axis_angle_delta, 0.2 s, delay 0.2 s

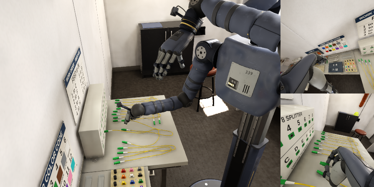R 429 -492 963, 33 -28 -90, -63 -78 1, 0, tips 17 36 106, 19 56 108, 7 45 63, -10 42 56, -22 42 51. L 433 -86 1471, 0 0 -100, -100 0 0, 96, tips 15 12 123, 21 -106 124, 4 -106 125, -13 -107 122, -28 -104 102. Base. Camera 863 419 1787, -44 -73 -53, -84 54 -5

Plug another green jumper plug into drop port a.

right position: 6.0 4.6 0.8; rotation: -0.20 0.12 0.97 4.7; thumb: 0.3 1.9 -1.2; index: 0.4 -1.8 -1.2; middle: 0.0 0.0 0.0; ring: 0.0 0.2 -0.1; little: 0.1 -0.1 0.0
left position: 0.0 0.0 0.0
